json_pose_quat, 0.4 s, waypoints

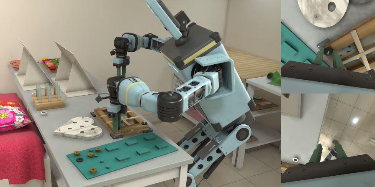R 386 -374 107, -1 0 -100, -71 -71 1, 40. L 497 206 45, 0 1 -100, -52 -86 0, 28. Base. Camera 708 1622 727, -21 -92 -34, -98 21 3
{"right": {"position": [0.386, -0.374, 0.107], "rotation": [0.002, 0.924, -0.383, -0.002], "gripper": 0.040}, "left": {"position": [0.497, 0.206, 0.045], "rotation": [0.002, -0.964, 0.267, 0.003], "gripper": 0.028}, "base": [0.000, 0.000, 0.000]}

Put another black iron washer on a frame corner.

{"left": {"gripper": 0.043}}
